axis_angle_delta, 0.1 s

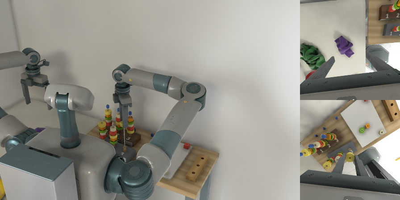R 507 42 203, 1 0 -100, -73 -68 -1, 36. L 446 495 229, 0 0 -100, 0 -100 0, 128. Base. Camera -693 -616 1090, 80 35 -49, 40 -91 1

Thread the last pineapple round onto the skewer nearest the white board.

right position: 0.1 0.0 -2.9; gripper: 3.4
left position: 0.0 0.0 0.0; rotation: 0.22 0.97 0.08 0.1
base: 0.0 0.0 0.0
